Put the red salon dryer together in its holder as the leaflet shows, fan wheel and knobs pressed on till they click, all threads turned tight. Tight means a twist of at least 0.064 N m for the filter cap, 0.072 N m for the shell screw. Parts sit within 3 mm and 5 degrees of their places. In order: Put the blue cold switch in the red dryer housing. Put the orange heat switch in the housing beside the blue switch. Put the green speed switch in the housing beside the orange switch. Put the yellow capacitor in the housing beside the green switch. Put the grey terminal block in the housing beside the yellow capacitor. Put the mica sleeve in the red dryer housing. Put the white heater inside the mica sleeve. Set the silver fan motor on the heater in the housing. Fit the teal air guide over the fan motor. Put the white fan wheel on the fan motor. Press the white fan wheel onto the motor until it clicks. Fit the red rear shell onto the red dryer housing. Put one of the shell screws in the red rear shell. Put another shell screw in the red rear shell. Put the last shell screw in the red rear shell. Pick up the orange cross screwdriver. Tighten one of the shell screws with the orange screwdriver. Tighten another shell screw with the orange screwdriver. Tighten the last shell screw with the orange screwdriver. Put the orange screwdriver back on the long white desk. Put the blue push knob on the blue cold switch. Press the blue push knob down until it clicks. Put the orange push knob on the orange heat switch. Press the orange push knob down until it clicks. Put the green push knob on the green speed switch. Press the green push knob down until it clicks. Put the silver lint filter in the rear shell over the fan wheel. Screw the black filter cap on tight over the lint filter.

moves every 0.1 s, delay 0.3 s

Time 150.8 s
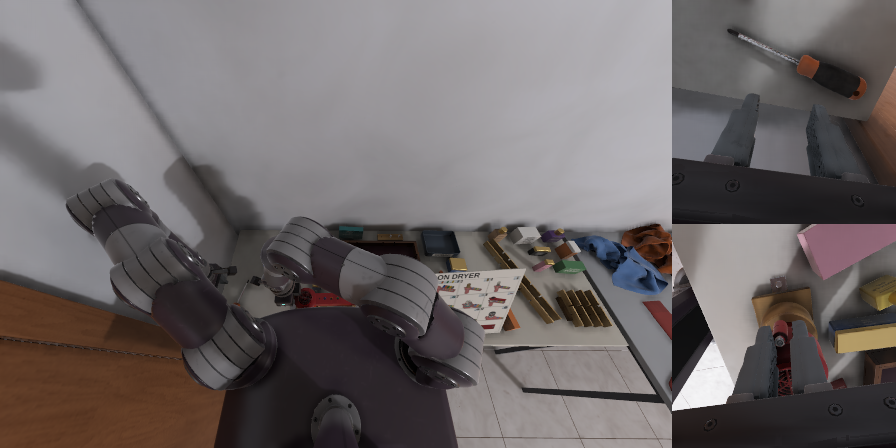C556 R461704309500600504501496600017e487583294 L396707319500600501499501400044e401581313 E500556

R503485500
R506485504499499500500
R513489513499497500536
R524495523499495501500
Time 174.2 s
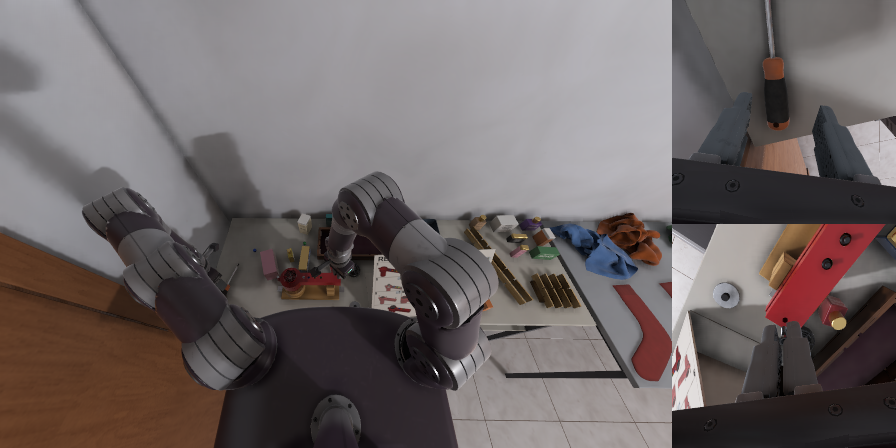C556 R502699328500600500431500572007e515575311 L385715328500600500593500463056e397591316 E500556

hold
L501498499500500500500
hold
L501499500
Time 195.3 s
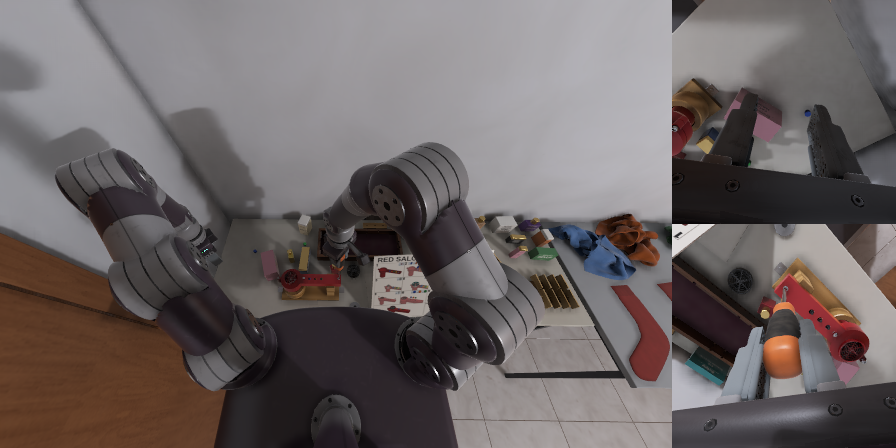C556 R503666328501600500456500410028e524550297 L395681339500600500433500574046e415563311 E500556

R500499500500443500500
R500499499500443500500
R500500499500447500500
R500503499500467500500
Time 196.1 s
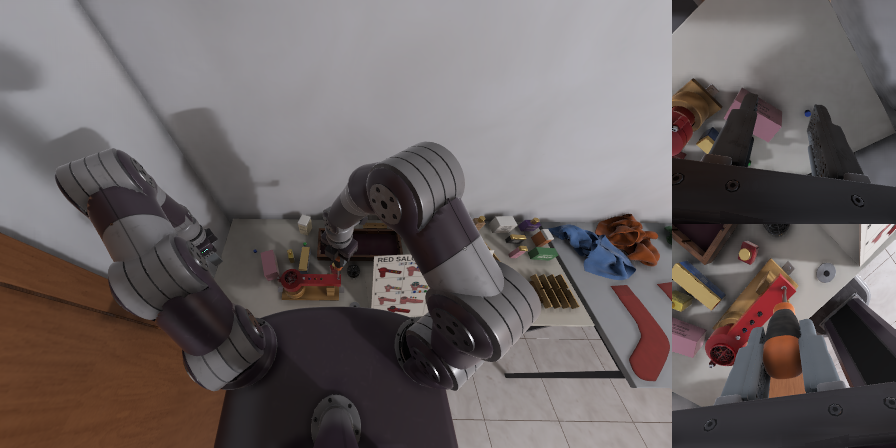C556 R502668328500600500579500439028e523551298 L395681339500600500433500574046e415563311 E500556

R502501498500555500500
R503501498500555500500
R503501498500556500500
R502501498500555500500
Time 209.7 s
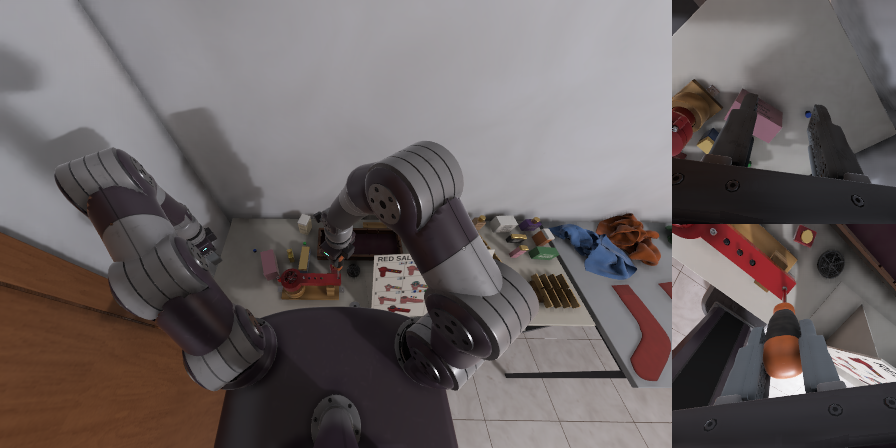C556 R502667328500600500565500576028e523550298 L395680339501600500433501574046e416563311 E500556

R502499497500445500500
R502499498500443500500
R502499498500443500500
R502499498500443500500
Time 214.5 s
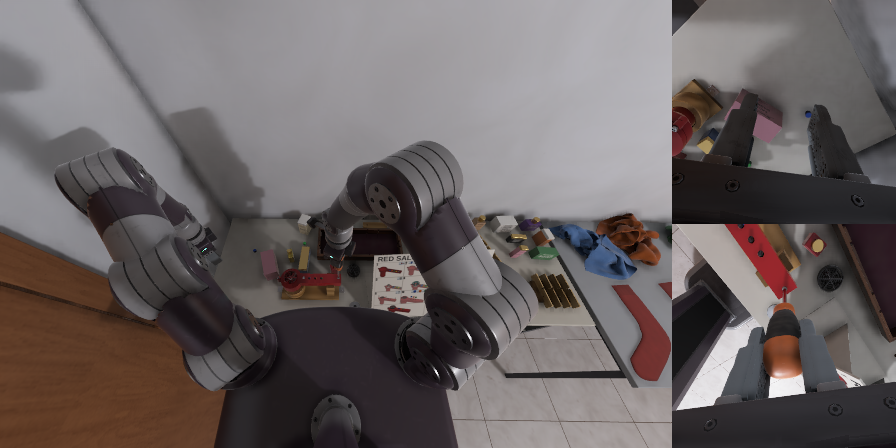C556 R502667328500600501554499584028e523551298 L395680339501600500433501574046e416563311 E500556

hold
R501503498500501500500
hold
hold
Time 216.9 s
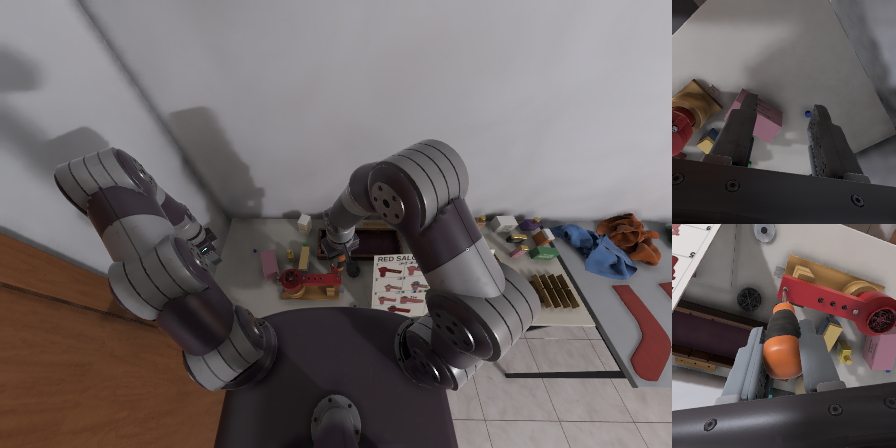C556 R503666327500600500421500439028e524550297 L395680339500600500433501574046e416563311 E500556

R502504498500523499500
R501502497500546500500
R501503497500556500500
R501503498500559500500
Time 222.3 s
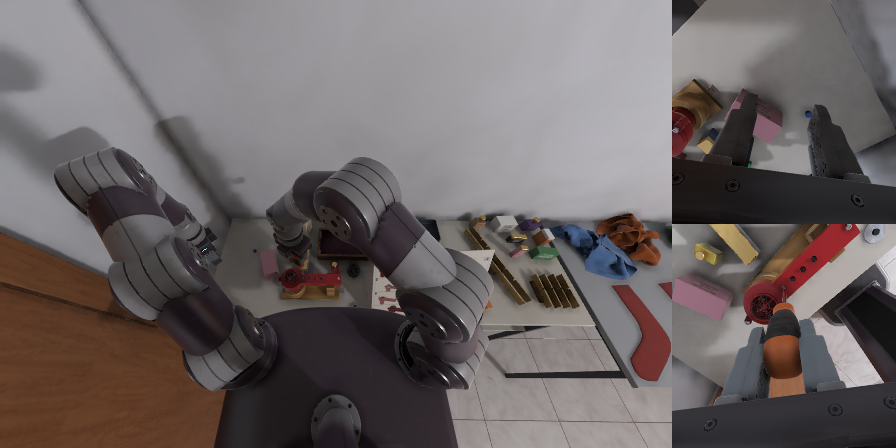C556 R470665328500600501583500444028e507557297 L395680339500600500433501574046e416563311 E500556

R502502499500511500500
R502502499500523500500
R503502498500538500500
R503501498500549500500
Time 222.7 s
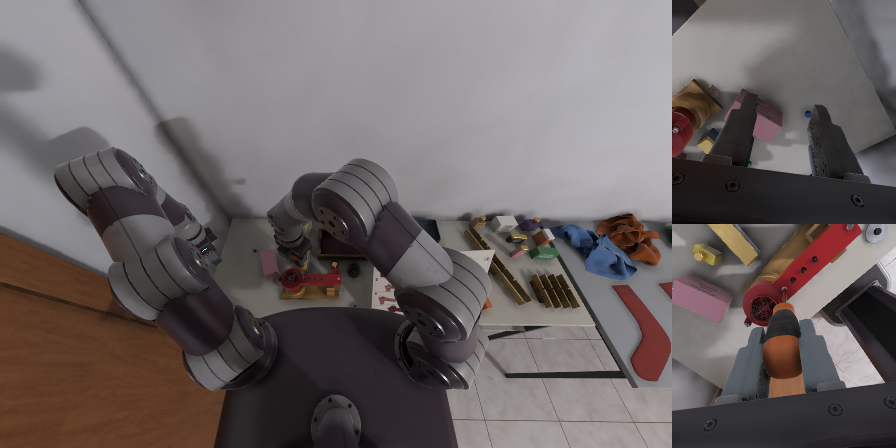C556 R470666329500600500578500438028e506558298 L395680339500600500433501574046e416563311 E500556

R502501498500554500500
R502501498500555499500
R502501497500554499500
R502501497500554500500
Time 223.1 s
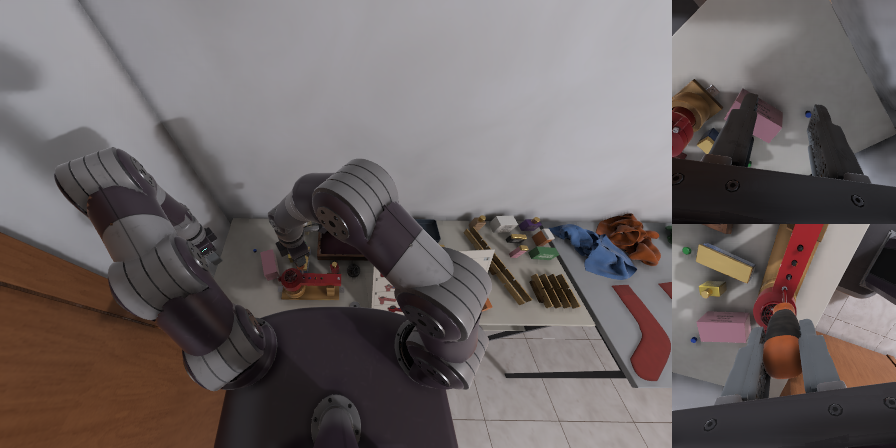C556 R471666328500600501531501405028e507558298 L395680339500600500433501574046e416563311 E500556

R502501497499554500500
R502501497499555500500
R501501497499554500500
R501501497499554500500
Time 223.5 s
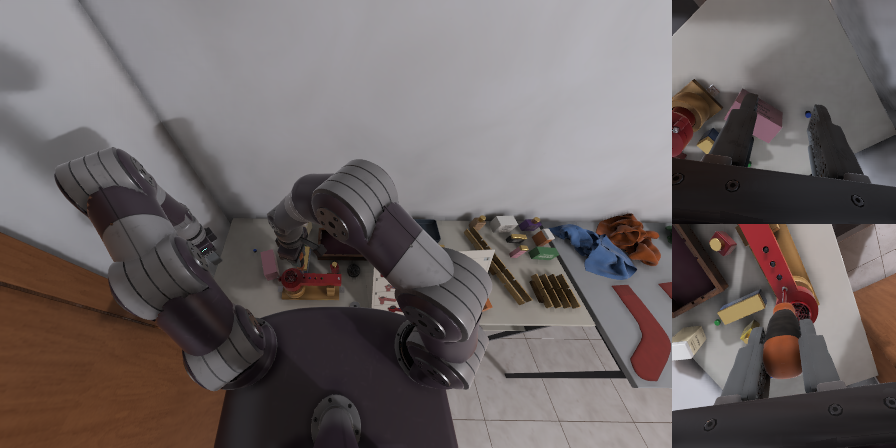C556 R471666328500600501451501413028e507558298 L395680339501600500433501574046e416563311 E500556

R501501497499555500500
R501501497499555500500
R500501498499554500500
R500501498499554500500
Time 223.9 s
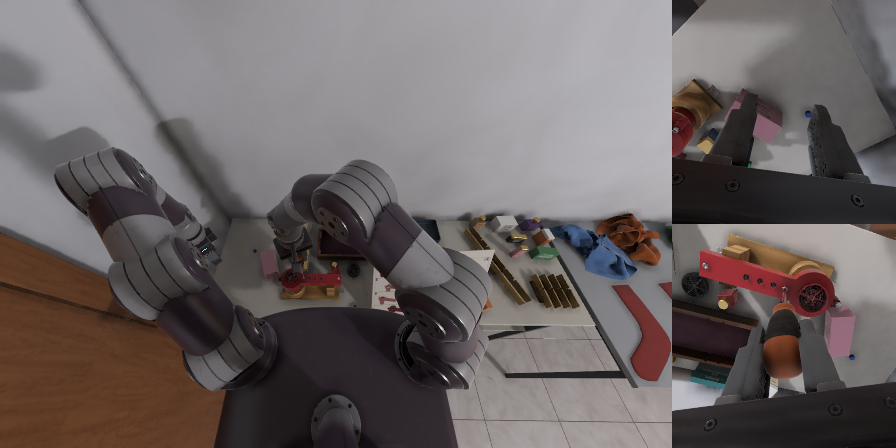C556 R470666327500600500403500478028e506558297 L395680339500600500433501574046e416563311 E500556

R500501498499554500500
R500501498499555500500
R501501498500554501500
R501501499500554501500
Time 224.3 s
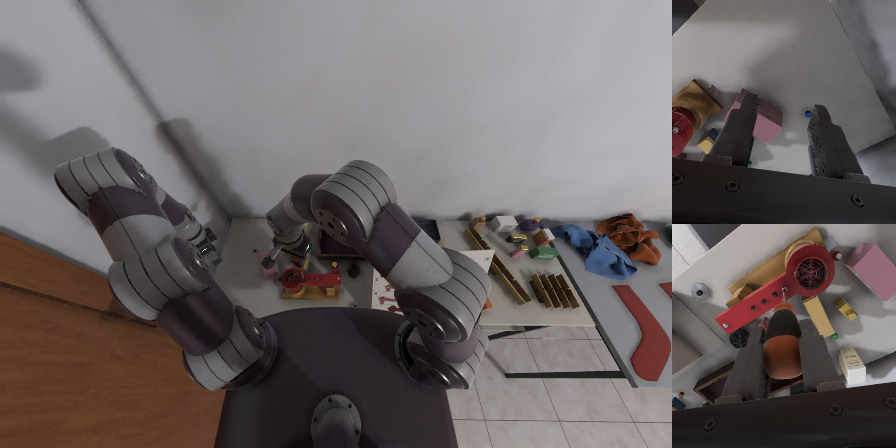C556 R470666327500600500418500557028e506558298 L395680339500600500433501574046e416563311 E500556

R501501499499554501500
R500501500499553500500
R500501499499544500500
R501501499500531500500
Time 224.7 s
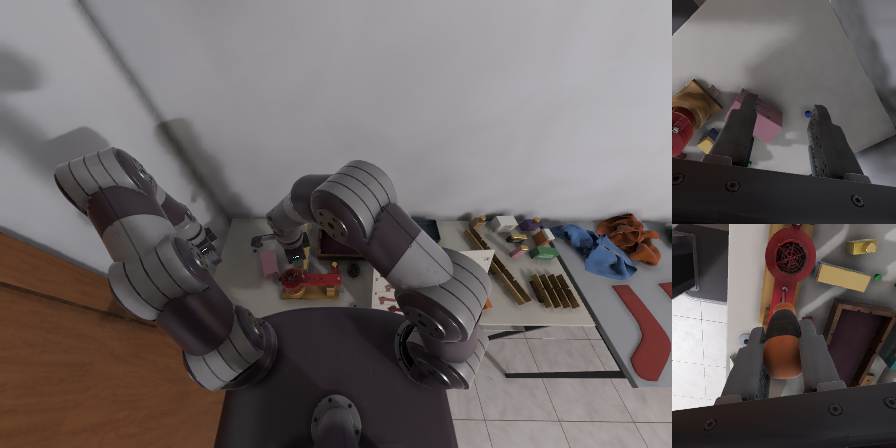C556 R469666328499600500486500599028e506558298 L395680339500600500433501574046e416563311 E500556

R501501498500517501500
hold
hold
hold
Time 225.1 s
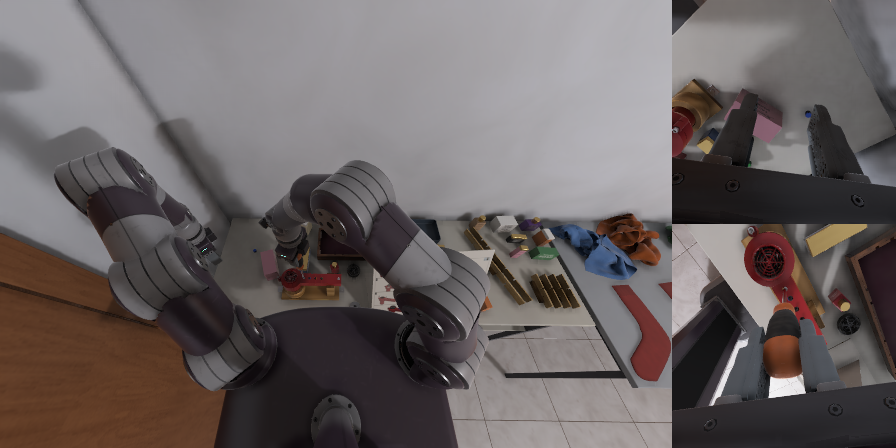C556 R469666328500600500543500590028e506558298 L395680339500600500433501574046e416563311 E500556

R501498499
R501495499500496500500
R501494498500475500500
R501496497500454500500
R501499497500446500500
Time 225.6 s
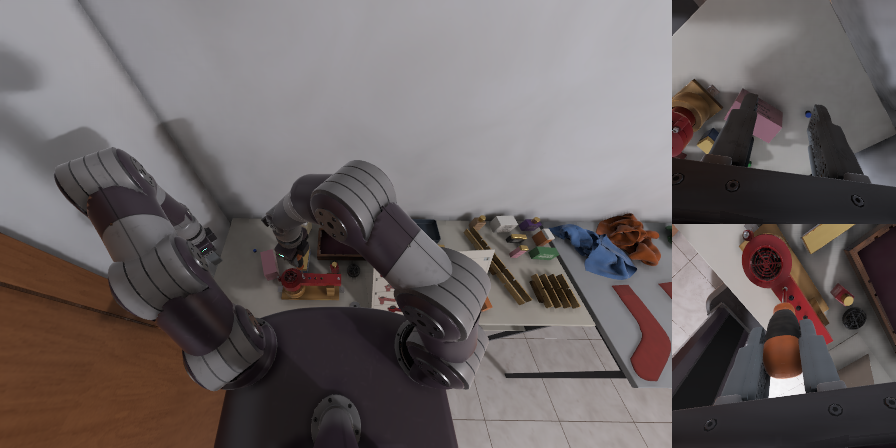C556 R469666328499600500544500590028e506558297 L395680339501600500433501574046e416563311 E500556

R501499498500444500500
R502499498500443500500
R502499498500443499500
R502499498500444499500
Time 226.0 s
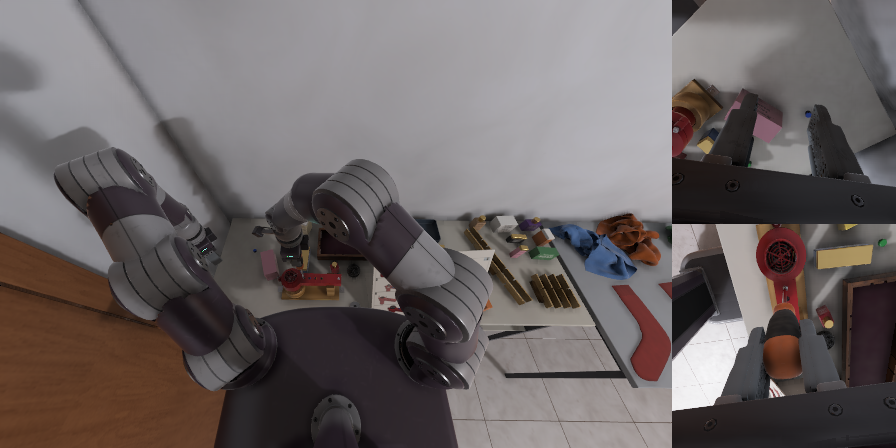C556 R469665327499600500478500597028e507557297 L395680339500600500433501574046e416563311 E500556

R502499498499443500500
R503499499499443500500
R503499500500443500500
R503499500500443500500
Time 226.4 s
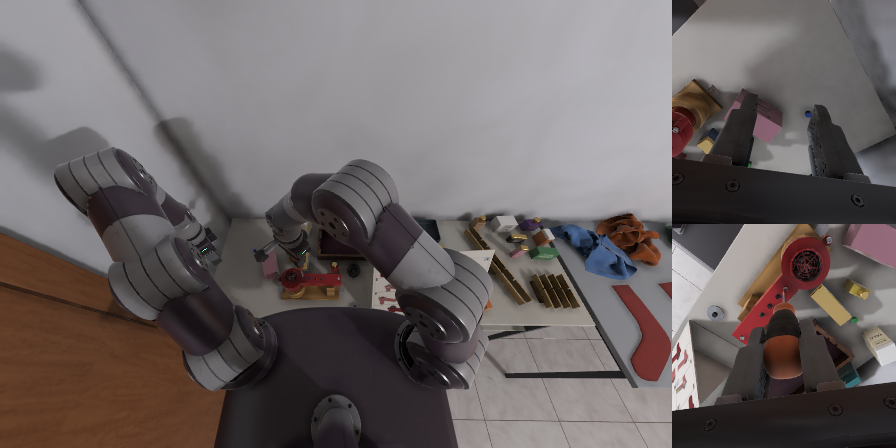C556 R470665327500600500411500546028e507557297 L395680339500600500433501574046e416563311 E500556

R502499499500443500500
R502499500501443500500
R502499500501443500500
R502499500500443499500
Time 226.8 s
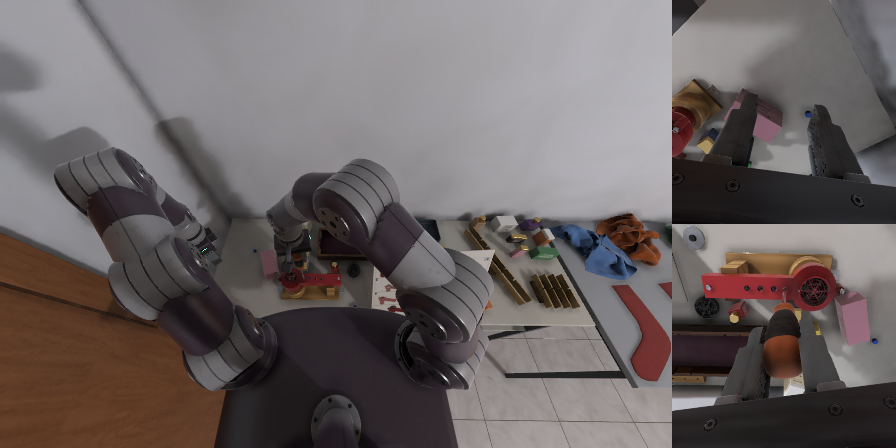C556 R471665327500600499408500461028e507557297 L395680339500600500433501574046e416563311 E500556

R501499500500443499500
R501499501500444500500
R501499501500444500500
R500499500500443500500
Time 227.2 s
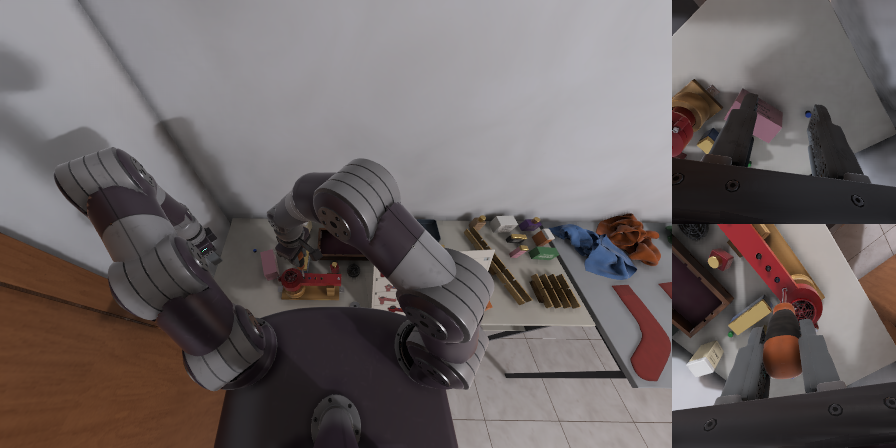C556 R471665328501600500471500404028e507557297 L395680339500600500433501574046e416563311 E500556

R500499500500443500500
R500499500501444500500
R500499499501447500500
R500502499500467500500
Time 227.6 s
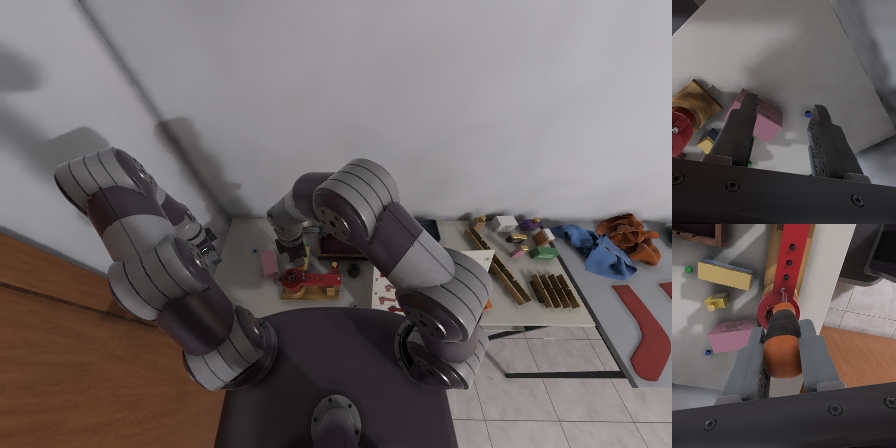C556 R471665328501600500554500416028e507557298 L395680339500600500433501574046e416563311 E500556

R501505499500493500500
R502503499500521501500
R503501498500544500500
R503501498500554500500
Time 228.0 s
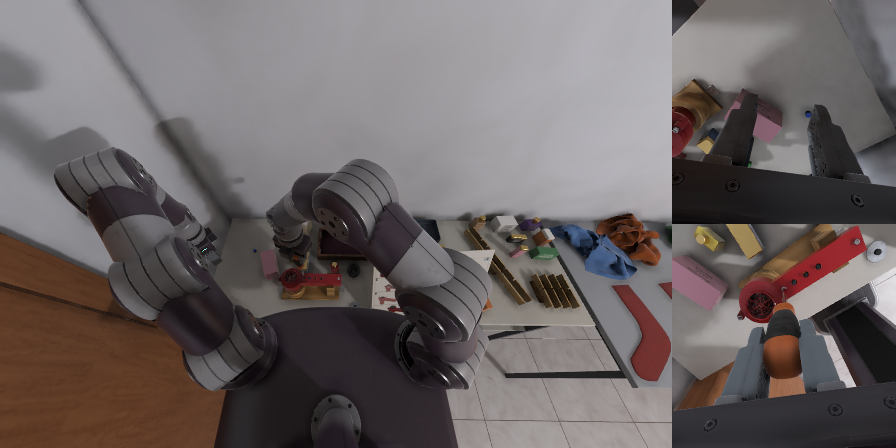C556 R470666329500600501593500462028e506558298 L395680339500600500433501574046e416563311 E500556

R503501498500555500500
R502501498500555500500
R502501498500555500500
R502501497500555500500
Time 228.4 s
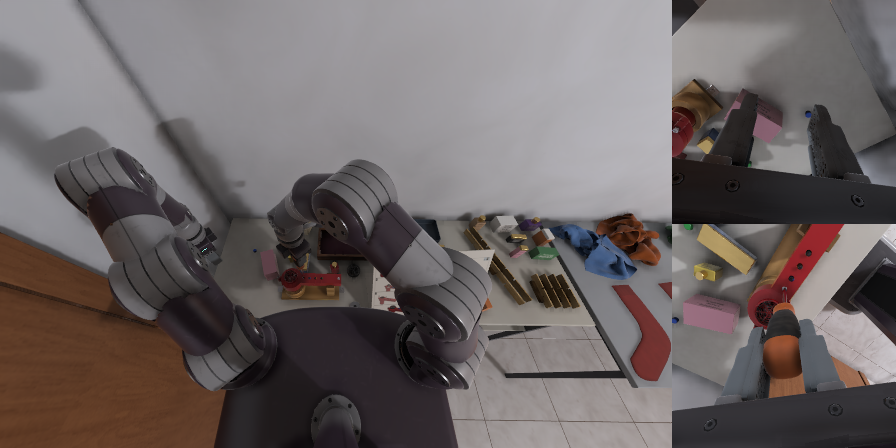C556 R470667328500600501551501414028e507558298 L395680339500600500433501574046e416563311 E500556

R502501497500555500500
R502501497499556500500
R502501497499556500500
R501501497500555500500
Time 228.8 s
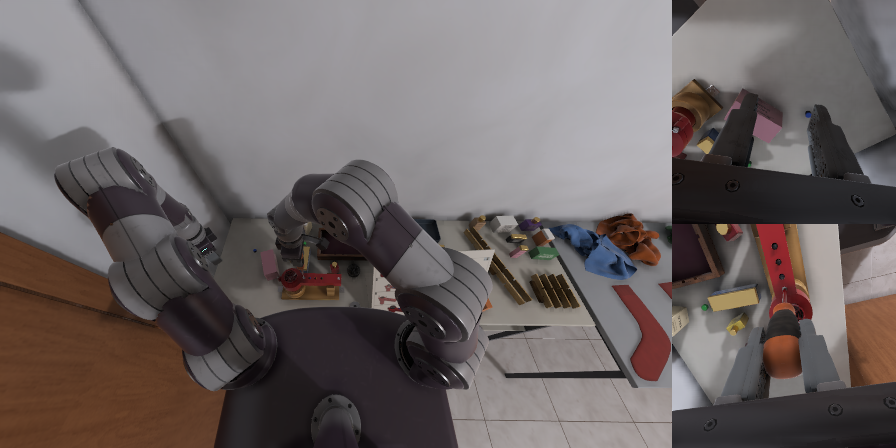C556 R470667328500600501472501404028e506558298 L395680339500600500433501574046e416563311 E500556

R501501497500555500500
R501501497499556500500
R501501498499555501500
R501501498499555501500
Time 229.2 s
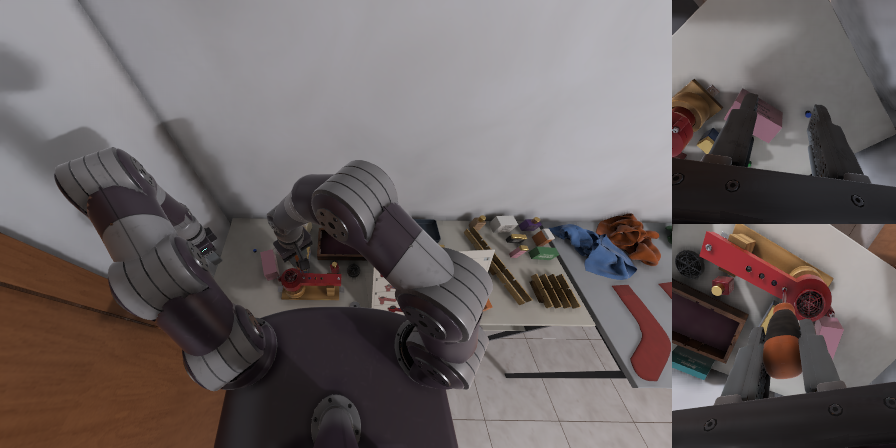C556 R470667327500600500410501457028e506558297 L395680339500600500433501574046e416563311 E500556

R500501498499556500500
R500501498500556500500
R500501498500555500500
R501501499500555501500
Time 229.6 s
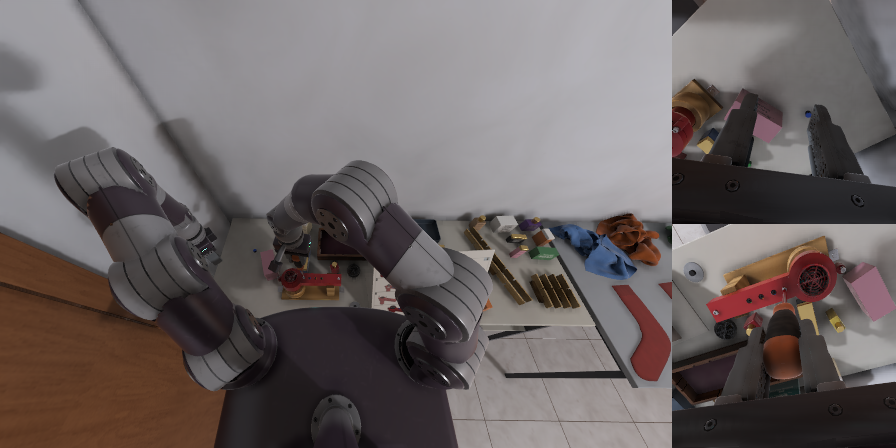C556 R470667328500600500412500548028e506558298 L395680339500600500433501574046e416563311 E500556

R501502499500555501500
R501502499500556501500
R501502499500554501500
R501502500499543501500
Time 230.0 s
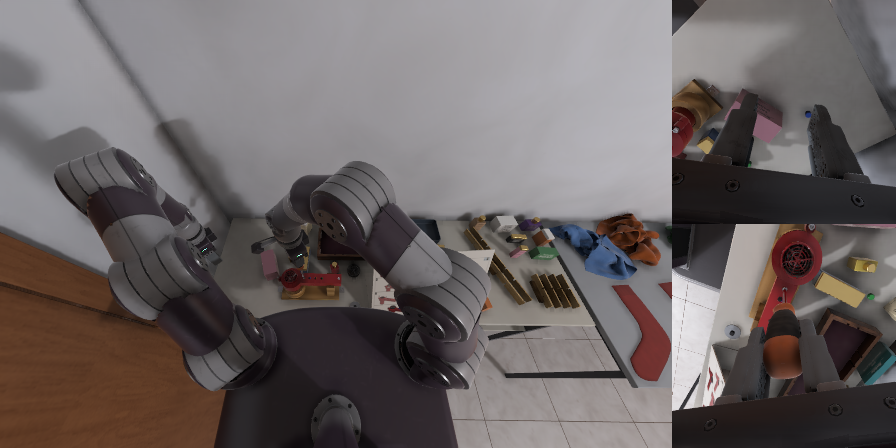C556 R469667328500600500465500594028e506558298 L395680339500600500433501574046e416563311 E500556

R501502499499531501500
R501502498500518500500
hold
hold
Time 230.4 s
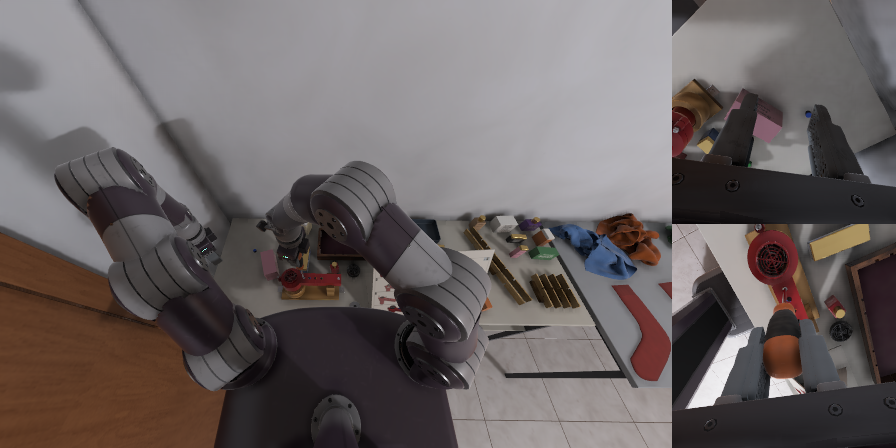C556 R469667328500600500535500594028e506558298 L395680339500600500433501574046e416563311 E500556

hold
R502498499
R502495498500497501500
R501495498500476500500
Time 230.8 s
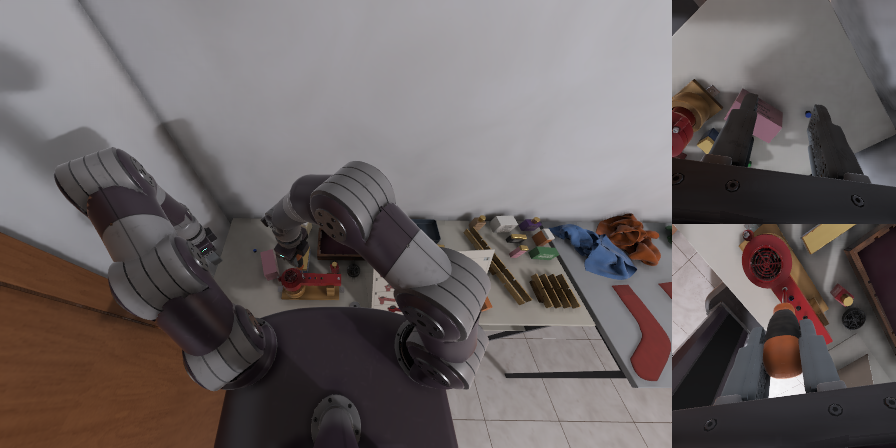C556 R469667328500600500544500590028e506558298 L395680339500600500433501574046e416563311 E500556

R501497497500454500500
R501499497500445500500
R502499498500444500500
R502499498500443499500
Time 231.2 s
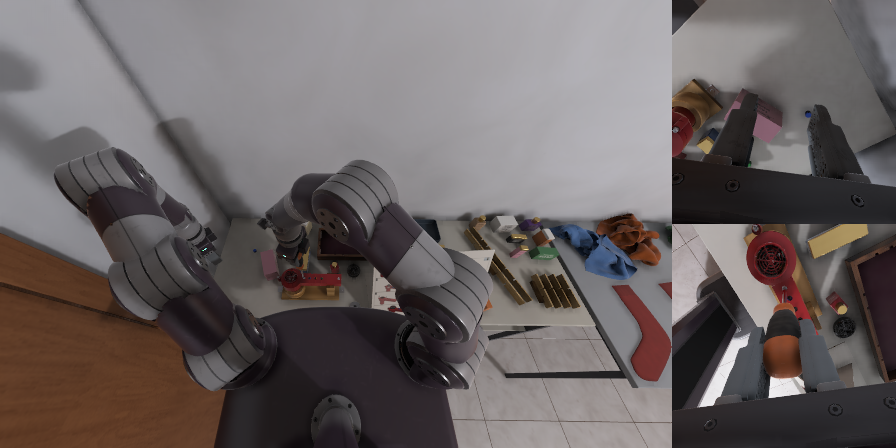C556 R469665328499600500509500600028e507557297 L395680339500600500433501574046e416563311 E500556

R502499498500443499500
R502499498499444500500
R502499498499444500500
R503499499500443500500
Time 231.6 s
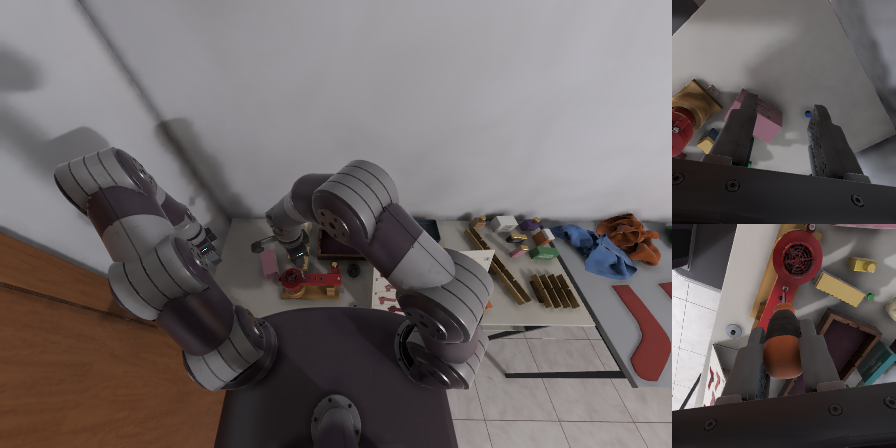C556 R470665327500600500430500571028e506557297 L395680339500600500433501574046e416563311 E500556

R503499499500444500500
R502499500500443500500
R502499500500443500500
R502499500500444500500
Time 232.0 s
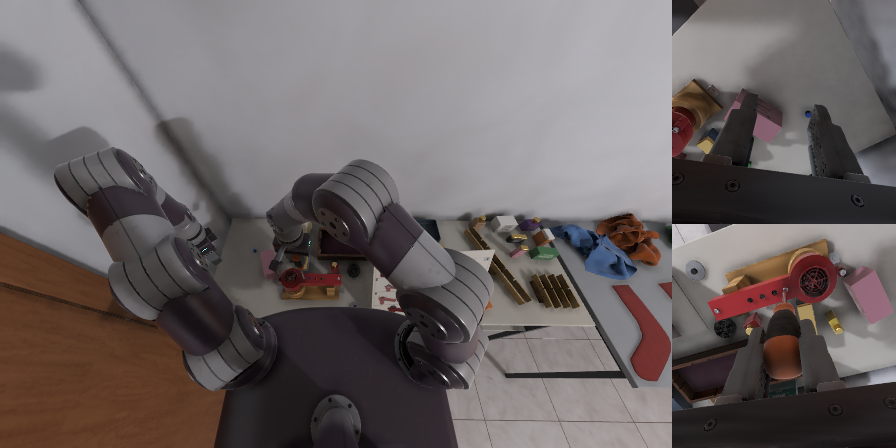C556 R470665327500600499400500493028e507557297 L395680339500600500433501574046e416563311 E500556

R502499500501444500500
R502499500501443500500
R502499500500443499500
R501499500500443499500
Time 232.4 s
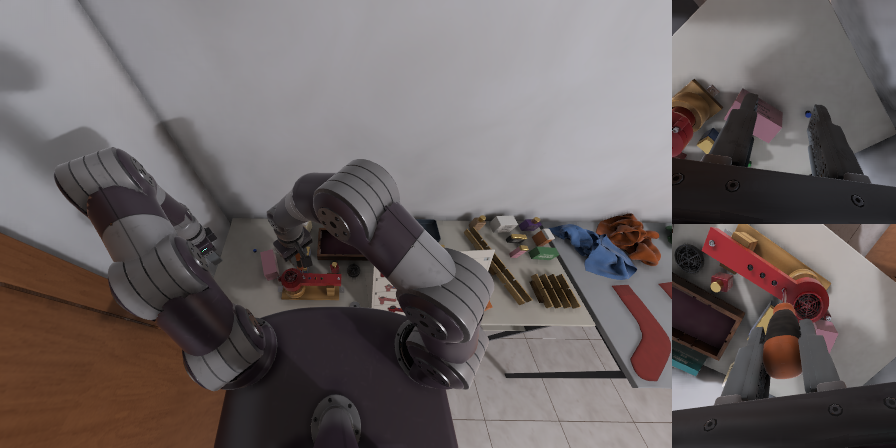C556 R471665328500600500441500419028e507557297 L395680339500600500433501574046e416563311 E500556

R500499501500443500500
R500499501500443500500
R501499500500443500500
R500499499501444500500
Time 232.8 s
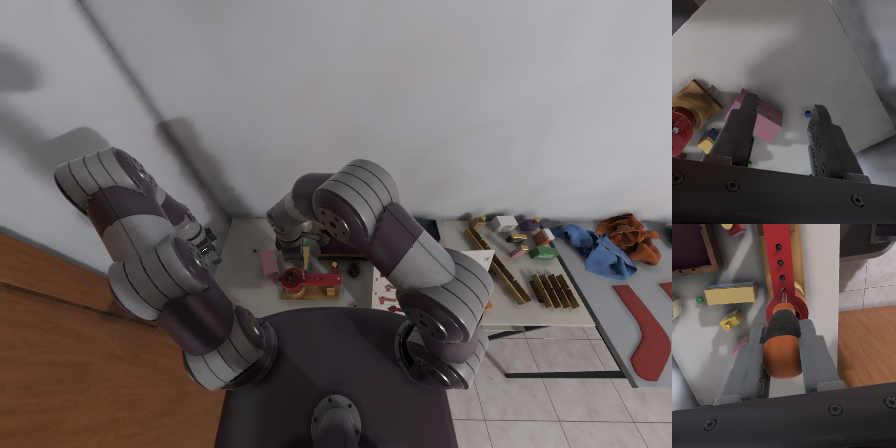C556 R471666328501600500524500403028e507557298 L395680339500600500433501574046e416563311 E500556

R500499499501447500500
R500502499500468500500
R501505499500493500500
R502503499500521501500
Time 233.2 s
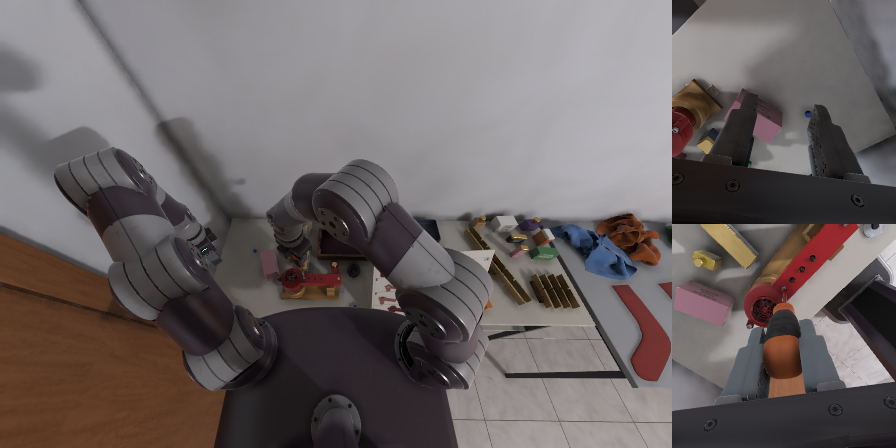C556 R470666328500600501589500455028e507557297 L395680339500600500433501574046e416563311 E500556

R503501499500544501500
R503501498500553500500
R502502498500555500500
R502502498500555500500
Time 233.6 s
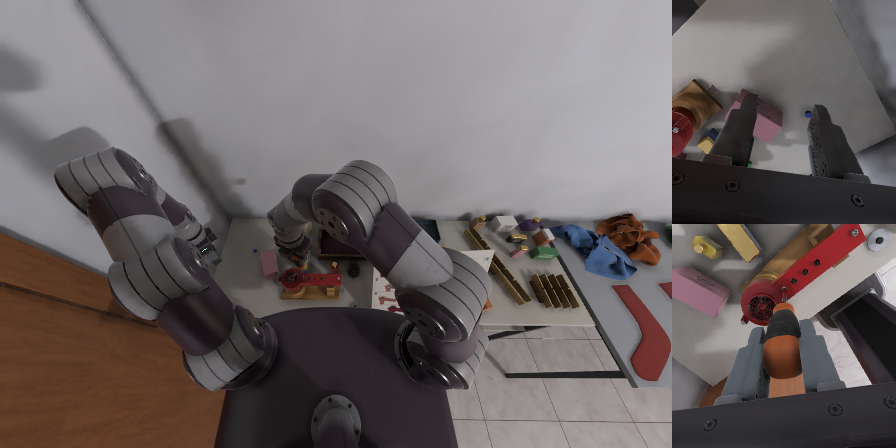C556 R470667329500600501576501434028e506558298 L395680339500600500433501574046e416563311 E500556

R502502498500556500500
R502502498500555500500
R502502497500556500500
R502502497500555500500
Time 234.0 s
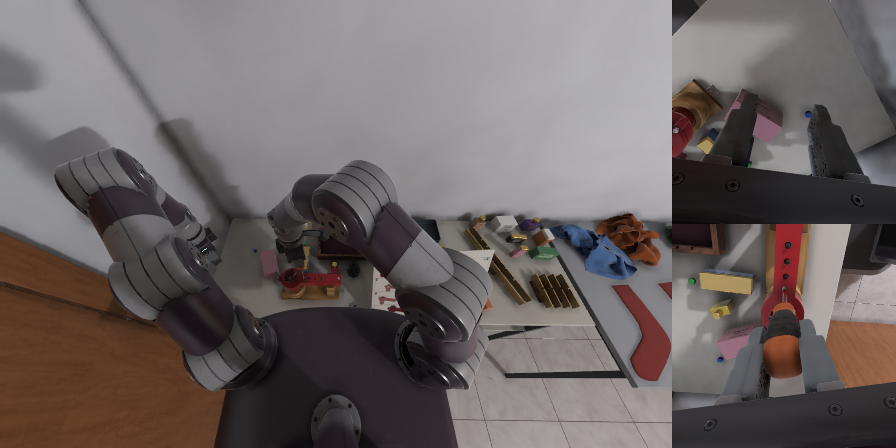C556 R470667328500600501503501400028e506558298 L395680339501600500433501574046e416563311 E500556

R502502497500555500500
R502502498499556500500
R501502498499556500500
R501502497500555500500
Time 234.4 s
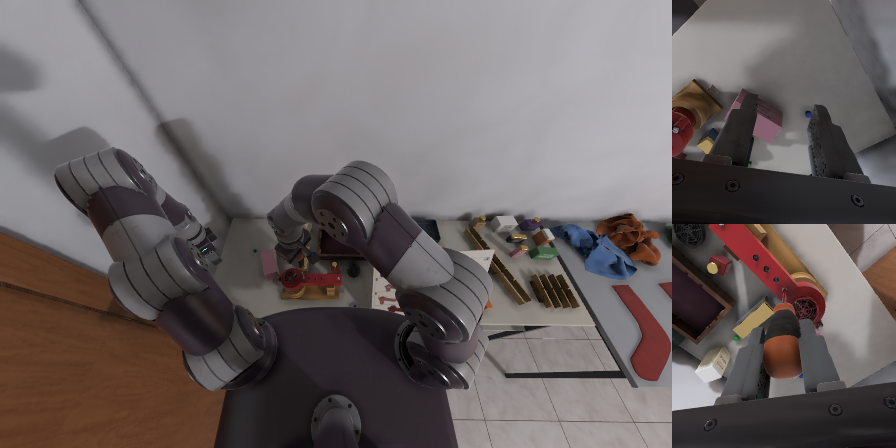C556 R470667328500600500428501431028e506558298 L395680339500600500433501574046e416563311 E500556

R501502497500555500500
R501502498500555500500
R501502498499555500500
R501502499499555501500
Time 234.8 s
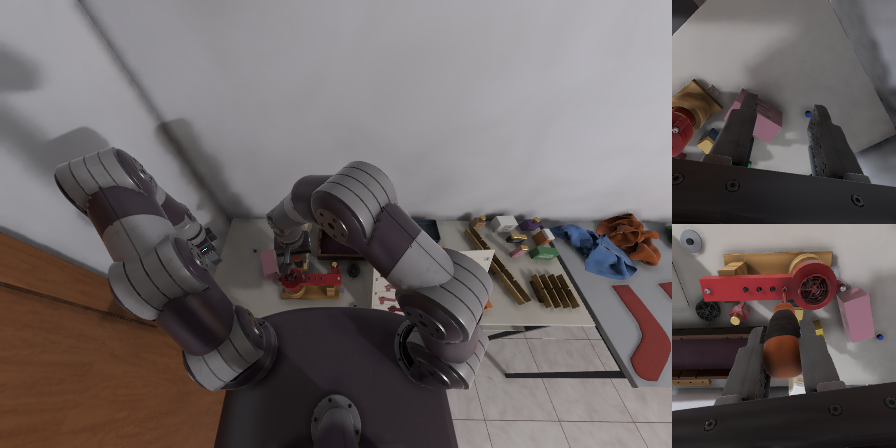C556 R470667327500600500400500508028e506558298 L395680339500600500433501574046e416563311 E500556

R501502499500556501500
R500502498500555500500
R500502499500556500500
R501502499500555501500
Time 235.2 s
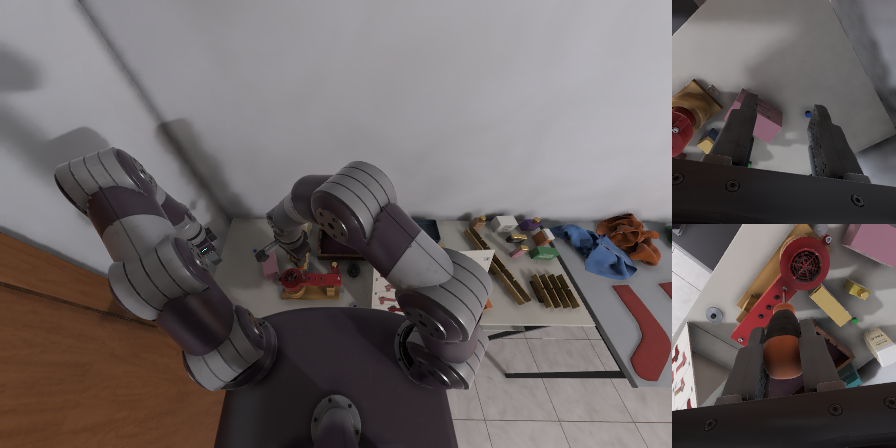C556 R470667328500600500438500579028e506558298 L395680339500600500433501574046e416563311 E500556

R501502500500553501500
R501502500500544501500
R501502499500532501500
R501502499500518501500
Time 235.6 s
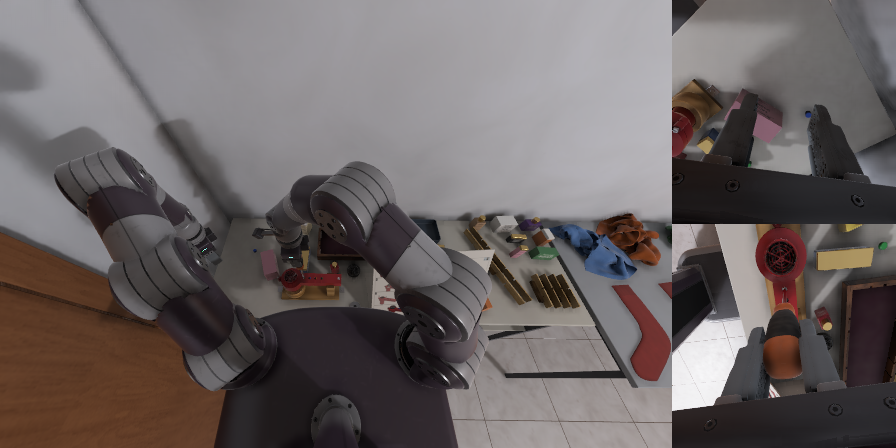C556 R469667328500600500515500599028e506559298 L395680339500600500433501574046e416563311 E500556

hold
hold
R501498498
R501496498500497500500
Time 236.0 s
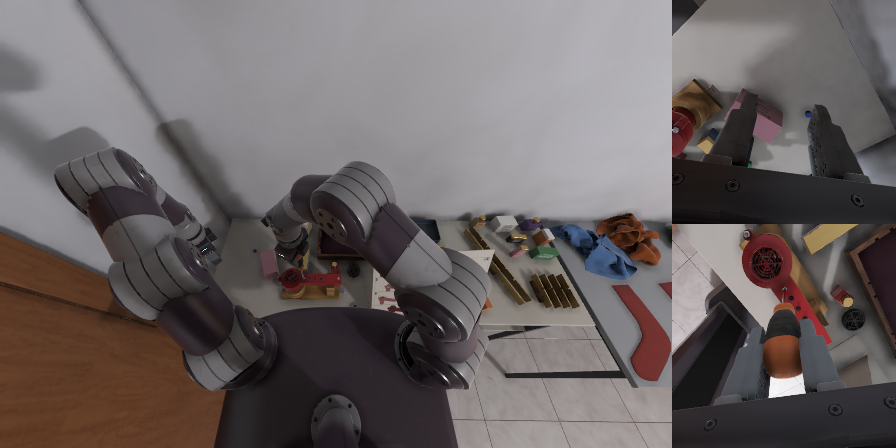C556 R469667328500600500544500590028e506559298 L395680339500600500433501574046e416563311 E500556

R500495498500477500500
R500497497500454500500
R502499497500445500500
R502499497499444500500
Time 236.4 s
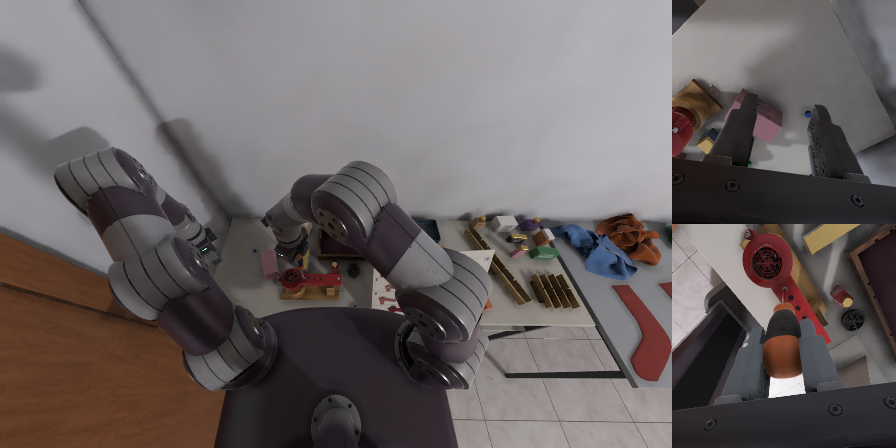C556 R469666328500600500530500596028e506558297 L395680339500600500433501574046e416563311 E500556

R502499498499444500500
R502499498500443500500
R503499498500443500500
R503499498500443500500
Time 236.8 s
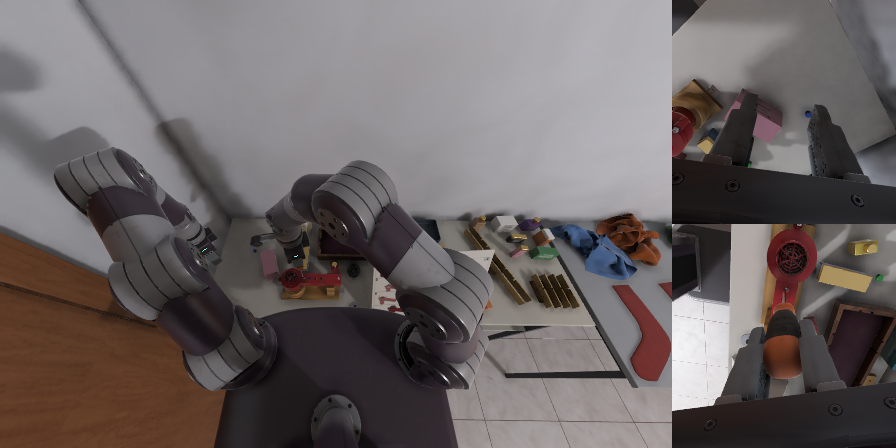C556 R469666327499600499447501585028e506558297 L395680339500600500433501574046e416563311 E500556

R503499499500443500500
R503499499500444500500
R503499499500444500500
R503499500501443499500
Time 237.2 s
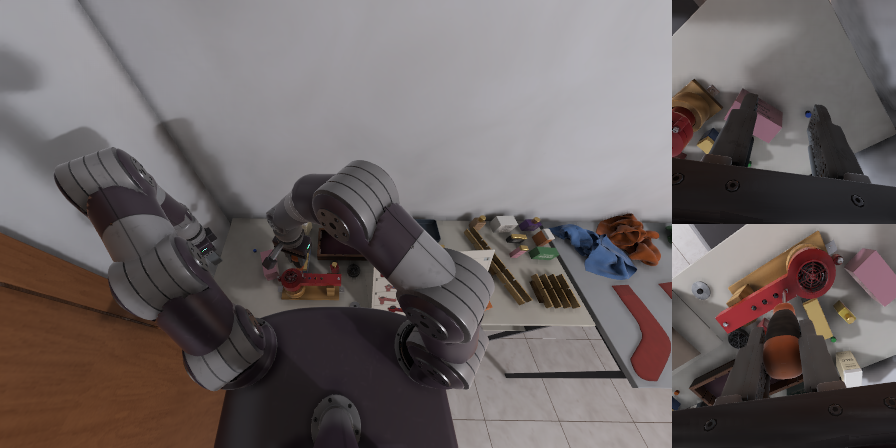C556 R470666327500600499401500514028e507558297 L395680339500600500433501574046e416563311 E500556

R502499501501443500500
R502499500500443500500
R502499500500443499500
R501499501500444499500
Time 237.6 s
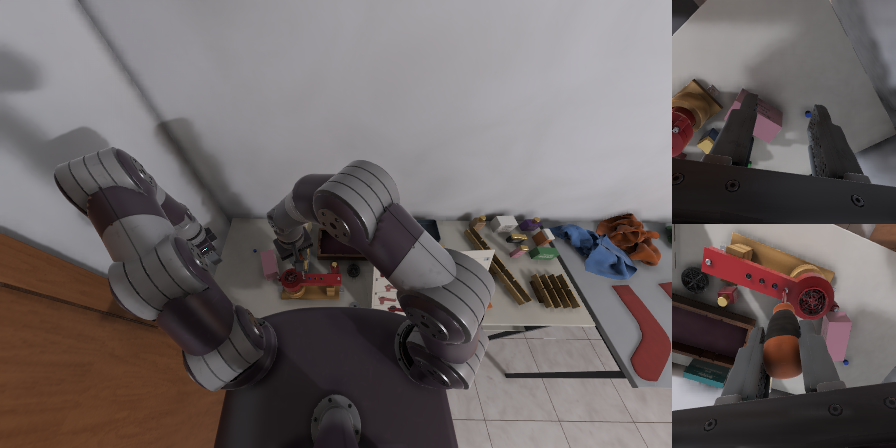C556 R471666327500600500426500433028e507557297 L395680339500600500433501574046e416563311 E500556

R501499501500443500500
R501499501500443500500
R501499501500443500500
R500499500500443500500
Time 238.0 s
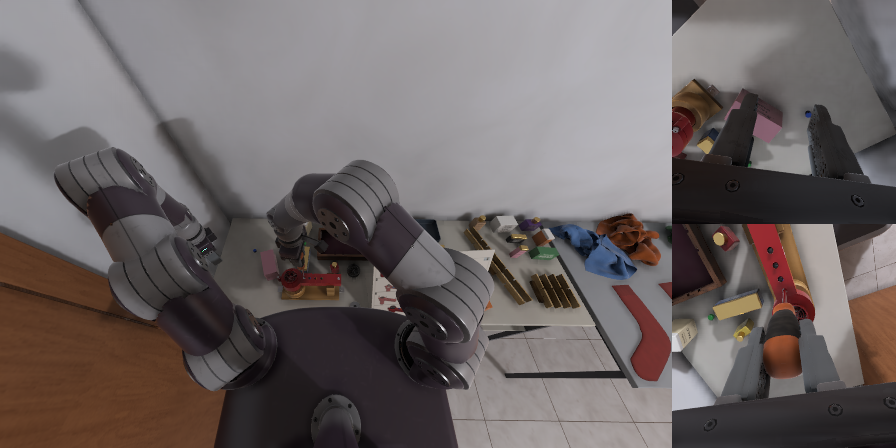C556 R471666328501600500503500400028e507558298 L395680339500600500433501574046e416563311 E500556

R499499500500443500500
R499499500500447500500
R500502499500468500500
R501505499501492501500
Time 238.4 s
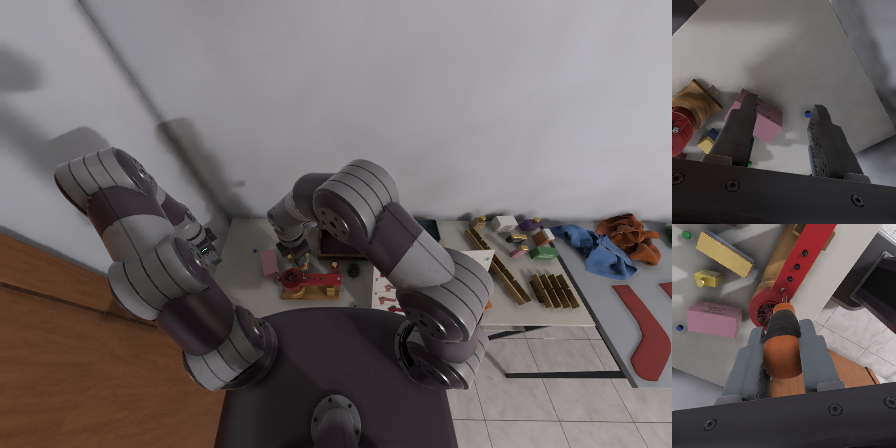C556 R470666329501600500579500438028e507558298 L395680339500600500433501574046e416563311 E500556

R503504499501521501500
R503502498500544500500
R503502498500553500500
R503502498500555500500
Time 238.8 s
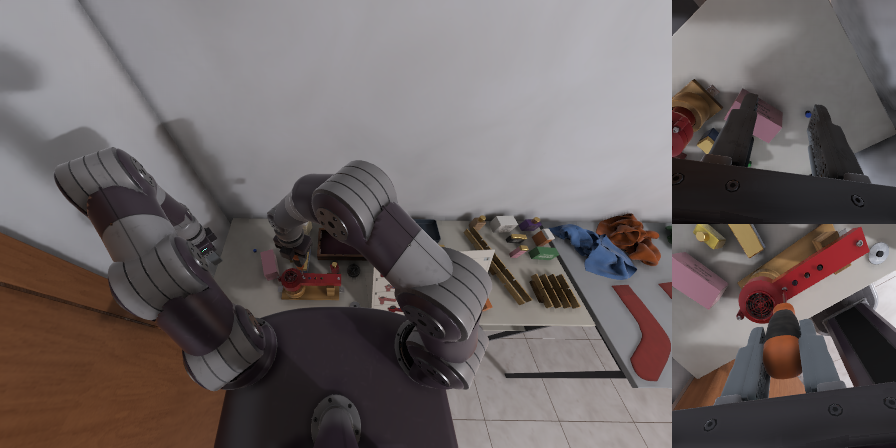C556 R470667329500600501587501450028e506558298 L395680339500600500433501574046e416563311 E500556

R503502498500556500500
R503502497500556500500
R502502497500556500500
R502502497499555499500
